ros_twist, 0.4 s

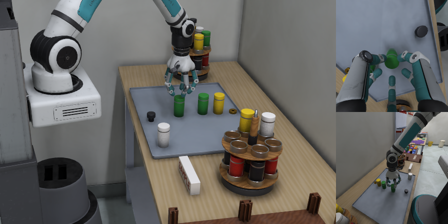R 546 189 112, 0 0 -100, 1 100 0, 51, tips 0 -34 146, 32 -11 147, 20 27 147, -19 27 147, -32 -11 147. Base. Camera -131 -1327 873, 34 82 -46, 93 -37 3

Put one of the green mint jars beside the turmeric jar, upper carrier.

twist: {linear: {x: 0.001, y: 0.000, z: -0.058}, angular: {x: 0.00, y: 0.00, z: 0.02}}
gripper: {position: 0.044}
thumb: {thumb_x: 0.000, thumb_y: 0.012, thumb_z: 0.001}
index: {index_x: -0.015, index_y: 0.005, index_z: 0.000}
middle: {middle_x: -0.007, middle_y: -0.009, middle_z: 0.000}
ring: {ring_x: 0.007, ring_y: -0.011, ring_z: 0.000}
little: {little_x: 0.016, little_y: 0.005, little_z: 0.000}
cmd_vel: {linear: {x: 0.000, y: 0.000}, angular: {z: 0.000}}
